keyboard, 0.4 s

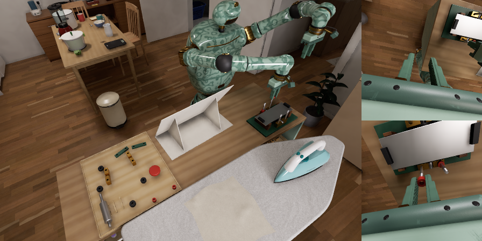R 477 755 890, 0 100 1, -85 0 -52, 16. L 646 584 1020, -1 100 0, -87 -1 -50, 32. Base. Camera 889, -5 72 69, 100 6 0

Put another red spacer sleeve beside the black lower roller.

R> d1 f6 w1 x16
